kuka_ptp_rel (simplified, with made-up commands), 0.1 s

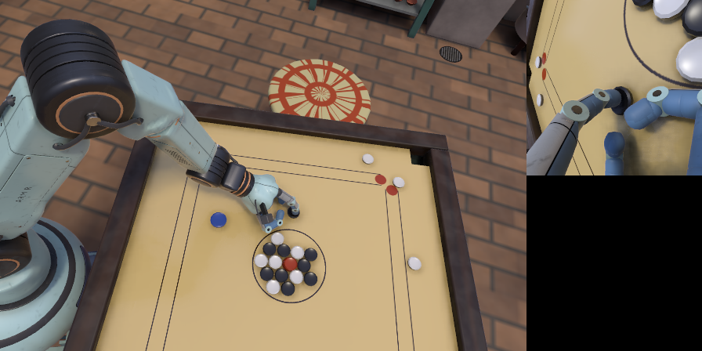R joints -16 22 126 -132 41 -21, 547 49 17, 76 -24 -61, -58 19 -79, 10, tips 0 -1 147, 17 9 109, -16 10 108. Torso joints 61. Base. Camera 348 -272 800, 16 47 -87, 98 -18 8

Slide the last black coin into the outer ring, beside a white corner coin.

PTP_REL {A1 2.04, A2 -0.62, A3 1.04, A4 -2.23, A5 -0.36, A6 1.57}
GRIP(11.3)
